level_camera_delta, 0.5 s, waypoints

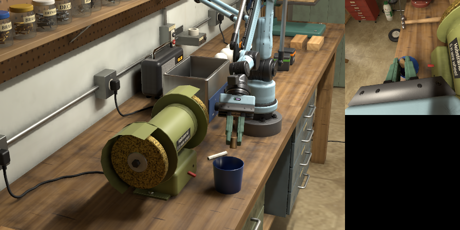R 151 604 1299, -13 67 -73, -99 -6 13, 17. Camera 747, -1 38 93, 100 2 0

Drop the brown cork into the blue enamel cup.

R488518492496501494497
